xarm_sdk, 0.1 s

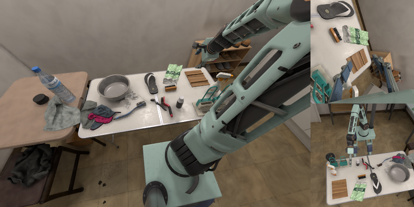R 551 -247 320, 62 -11 -77, 77 -6 63, 76. Base. Camera -10 124 724, 55 -9 -83, -16 -99 0
arm.set_servo_cartesian([551.3, -247.1, 320.3, 140.7, 2.7, 83.4])
arm.set_gripper_position(471)
base.move(0.0, 0.0, 0.0)

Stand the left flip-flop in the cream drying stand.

arm.set_servo_cartesian([584.5, -203.5, 315.3, 130.7, -6.6, 75.9])
arm.set_gripper_position(514)
base.move(0.0, -0.3, 0.0)
